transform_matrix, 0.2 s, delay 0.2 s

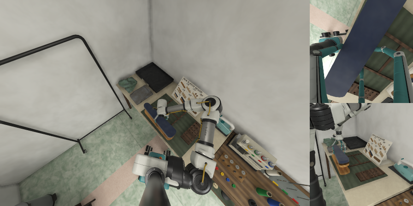R 452 48 954, -1 -1 -100, 80 -60 -1, 101, tips 0 -69 199, 41 25 199, -46 28 199. Base. Camera 43 11 1992, 48 12 -87, 23 -97 0
matrix: 0.598 0.802 -0.011 0.452 0.802 -0.598 -0.006 0.048 -0.011 -0.005 -1.000 0.954; gripper: 0.101; thumb: 0.000 -0.069 0.199; index: 0.041 0.025 0.199; middle: -0.046 0.028 0.199
base: 0.000 0.000 0.000

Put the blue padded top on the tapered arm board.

matrix: 0.597 0.802 -0.013 0.451 0.802 -0.597 -0.004 0.048 -0.011 -0.008 -1.000 0.948; gripper: 0.086; thumb: 0.000 -0.045 0.199; index: 0.033 0.007 0.197; middle: -0.038 0.010 0.198
